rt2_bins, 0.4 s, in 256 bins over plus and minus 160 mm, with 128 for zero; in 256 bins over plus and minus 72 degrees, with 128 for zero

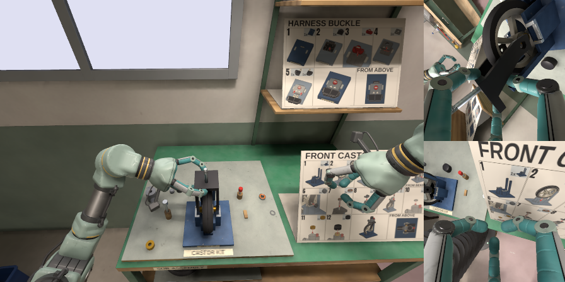R 434 -307 230, 28 28 -92, -20 -92 -34, 26, tips 0 -21 133, 18 10 132, -18 10 132. L 469 58 192, 15 -88 -45, 9 47 -88, 55, tips 0 29 142, 37 -13 145, -36 -14 145. Base. Camera 113 4 614, 80 5 -60, 6 -100 0

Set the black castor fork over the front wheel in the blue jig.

0 128 128 128 128 128 128 208 128 128 128 128 128 128 128 128 128 128 128 121 128 128 128 182 128 128 128 128 128 128 128 128 128 128 128 128
